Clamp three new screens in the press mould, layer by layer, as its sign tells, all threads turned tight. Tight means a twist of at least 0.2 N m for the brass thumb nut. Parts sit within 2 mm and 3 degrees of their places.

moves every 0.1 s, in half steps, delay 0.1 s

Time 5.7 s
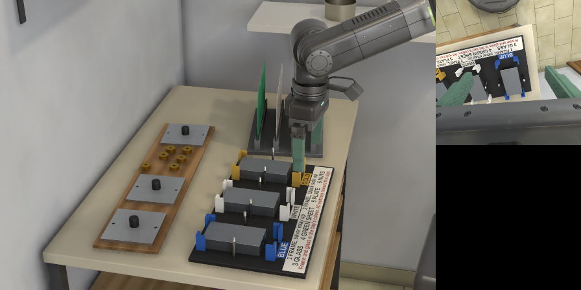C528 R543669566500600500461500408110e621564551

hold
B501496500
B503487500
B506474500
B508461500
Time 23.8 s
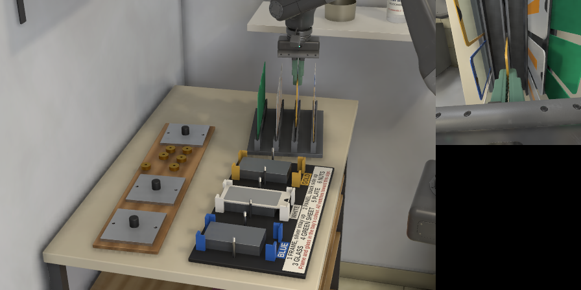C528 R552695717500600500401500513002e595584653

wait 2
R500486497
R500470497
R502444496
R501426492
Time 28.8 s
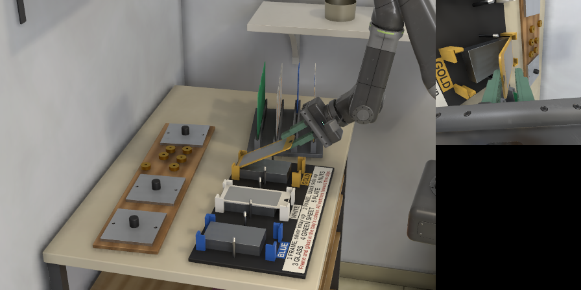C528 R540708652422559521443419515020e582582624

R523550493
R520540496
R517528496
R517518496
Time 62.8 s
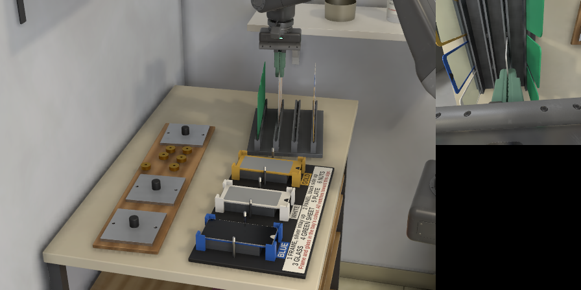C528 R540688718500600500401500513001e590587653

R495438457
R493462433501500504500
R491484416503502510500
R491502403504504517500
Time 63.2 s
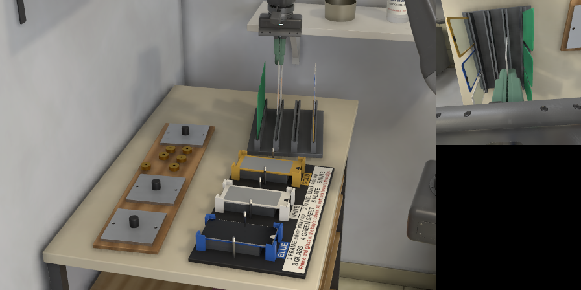C528 R539677707498600501401498513001e595580645

R491512400505504522500
R491518400508504525500
R490520398508506528500
R493520399506506529500
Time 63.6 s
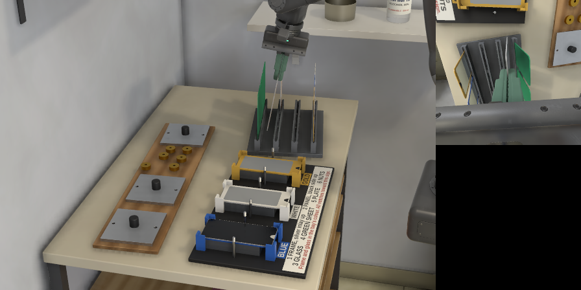C528 R536680686481598507403480516001e604572632

R491520400506504529500
R491522400505502530500
R491522400503500531500
R491522400502498530500
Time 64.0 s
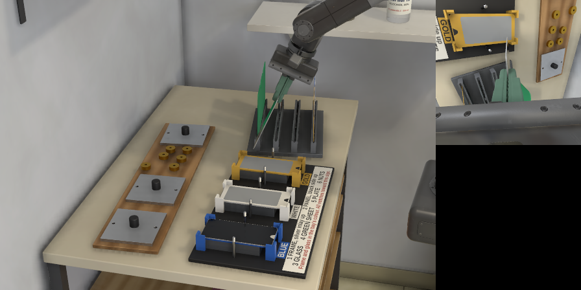C528 R534685664460591512411459517001e612568620

R491524400500494531500
R490524401500490531500
R490524404499486530500
R488524408499486527500
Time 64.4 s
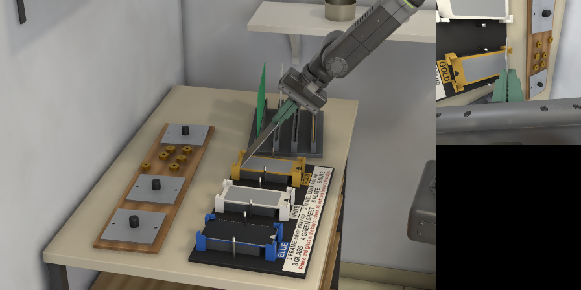C528 R532690642440579509422439512001e614567614

R489520413501492526500
R490518420502502524500
R490516430501510523500
R492514441501516517500
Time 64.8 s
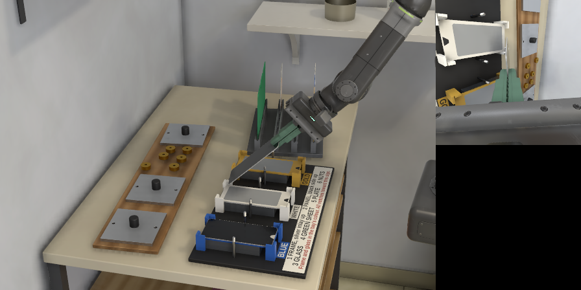C528 R530695625426566509434425510001e607569608

R496510451503520513500
R498506467504516507500
R499504480504510505500
R501502492
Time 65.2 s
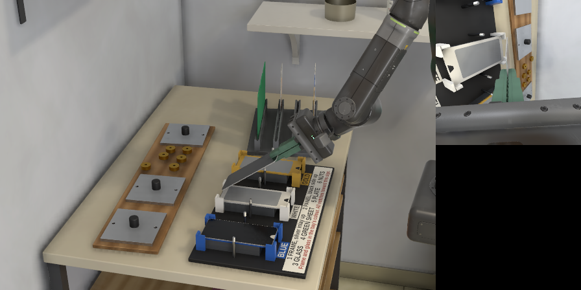C528 R529697615422559520443419515001e600572600

hold
hold
hold
hold
hold
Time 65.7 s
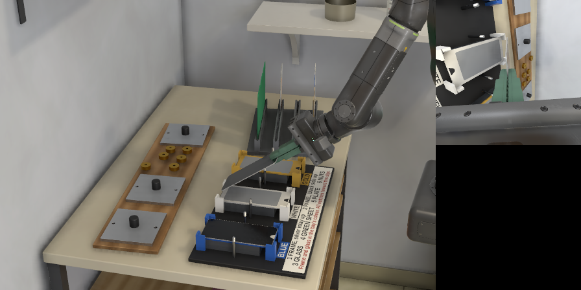C528 R529697614422559521443419515001e599572598

R501500504
hold
hold
hold
R500514500
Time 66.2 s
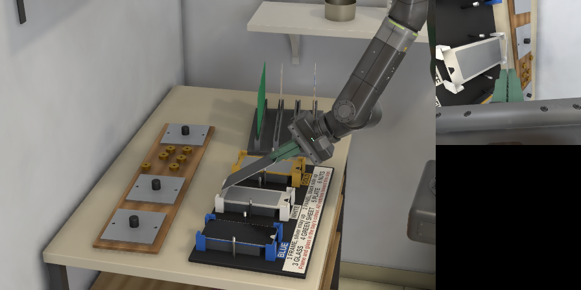C528 R529698615422559521443419515001e599572599

R497528500
R496528498
R499518498500502500519
R501508502
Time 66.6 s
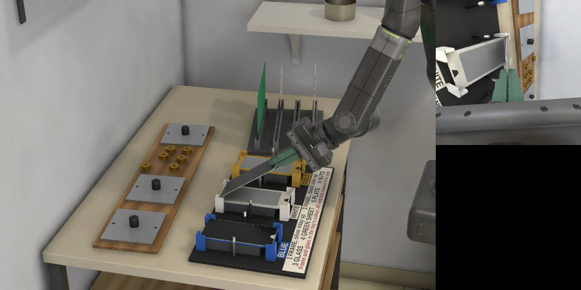C528 R528702615422559521443419515001e592576596

R501502502500500500500
hold
R504502502
R510516499
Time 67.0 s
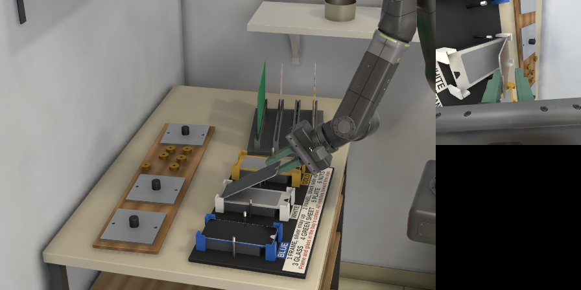C528 R528703615422559521443419515019e591577595

R516532497
R519546494
R523554493
R522548495
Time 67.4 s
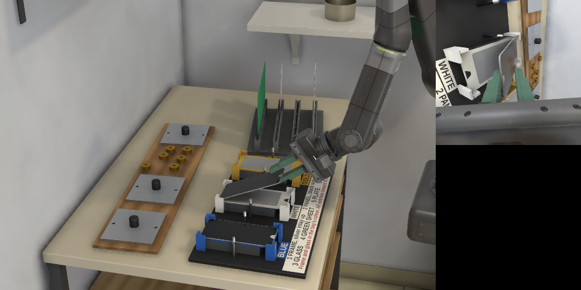C528 R531710614422559521443419515019e582582591

R519538497
R517526499
R516518497
R516512497
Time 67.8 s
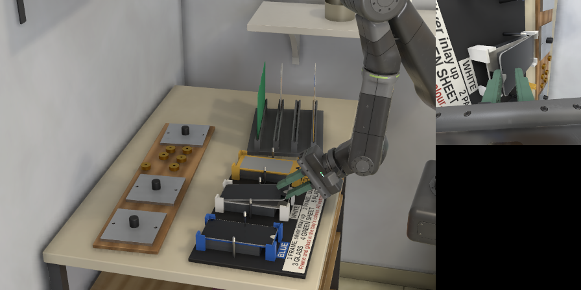C528 R535719613422559521443419515019e571592583

R516506497
R516502497
R514500498
hold
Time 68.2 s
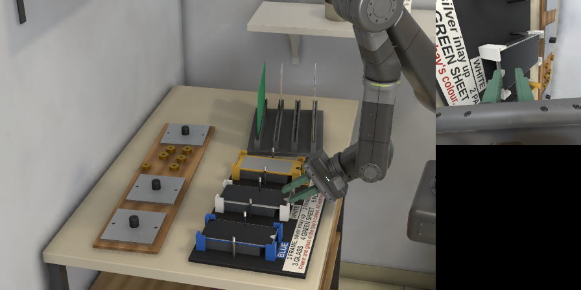C528 R538721612422559521443419515019e569596580

R503498500
hold
hold
R503486500
R505472503500500500504
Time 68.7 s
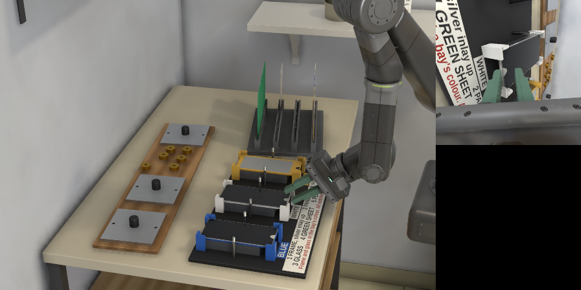C528 R539720612422559521443419515019e569596579

R510456512499500498500
R512446527496498495500
R510450552494496490500
R506460576493494485500
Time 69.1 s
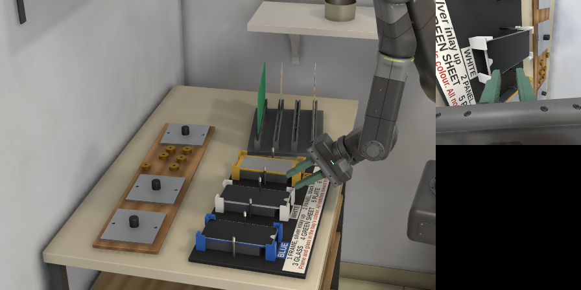C528 R540711616423561519441421516023e581584587

R504468591493492482500
R506474600496492480500
R504478604502494477500
R503478605505496475500
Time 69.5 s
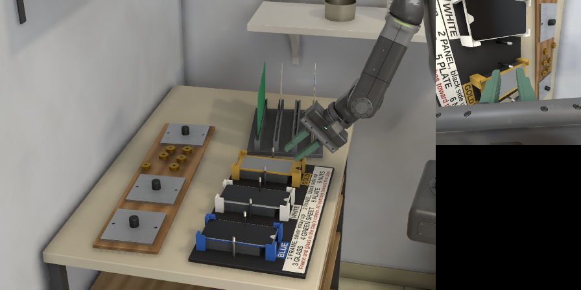C528 R541704636432572513429431516023e597573610

R503476605506500474500
R504476610506506474500
R502476608505508475500
R501478609502506475500
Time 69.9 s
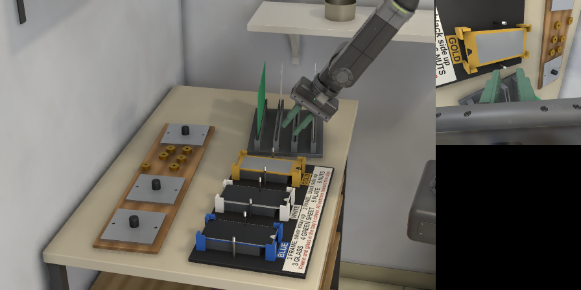C528 R542699659448584517417446514023e606569620

R501478609498504476500
R501480607496504477500
R500480602495502478500
R500480602492500478500
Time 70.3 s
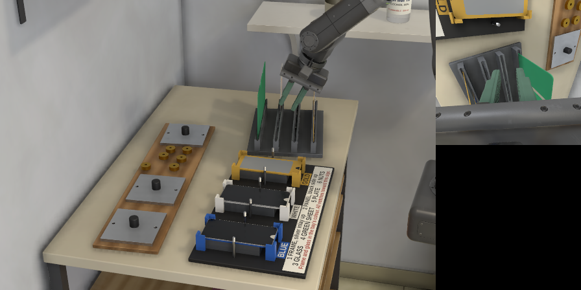C528 R542694683464592516409462518023e607571628

R502480601490498479500
R502480601492496481500
R502480601492494481500
R503480600492494481500
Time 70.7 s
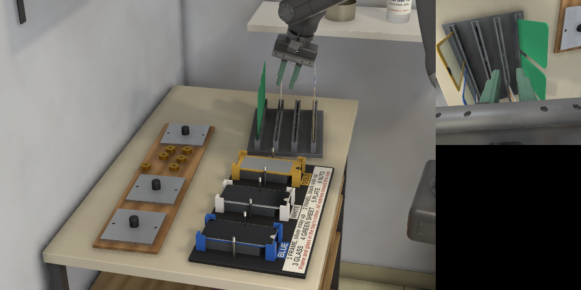C528 R542690706479597509404477518023e601576640

R504480601492494481500
R503478600493494482500
R502480595494496484500
R503482584497496484500
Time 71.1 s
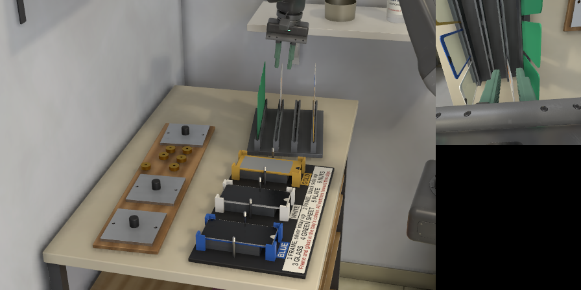C528 R543686728492600502401492514023e594585655

R502486561498498488500
R501490536499500493500
R502494514
hold
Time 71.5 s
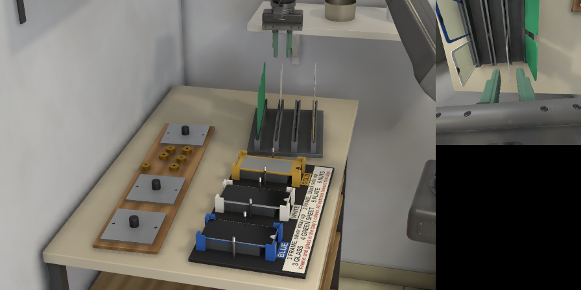C528 R543683740500600500401500513023e589594665

hold
hold
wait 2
R500498494
hold
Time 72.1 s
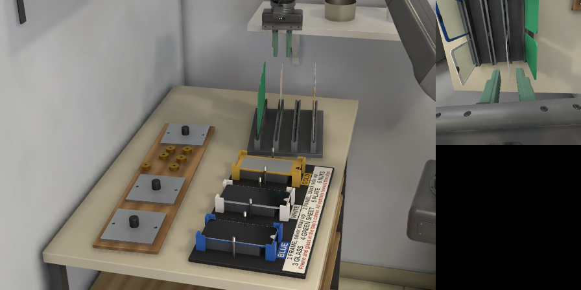C528 R543683740500600500401500513023e589595665

hold
hold
R500516497
R500534497
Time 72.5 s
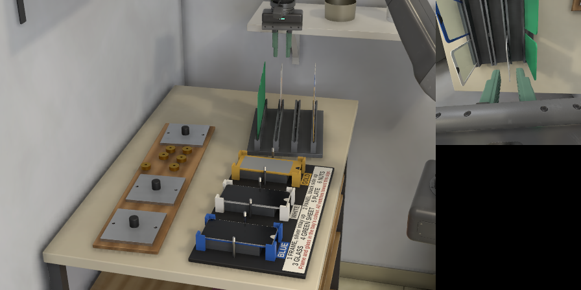C528 R543684740500600500401500513023e589594665

R502546499
R502546499
R500536497
R500522497
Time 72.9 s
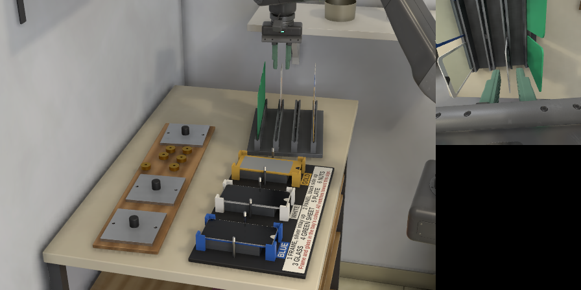C528 R543694740500600500401500513023e587597667

R502508496
hold
hold
R502498499500498500476
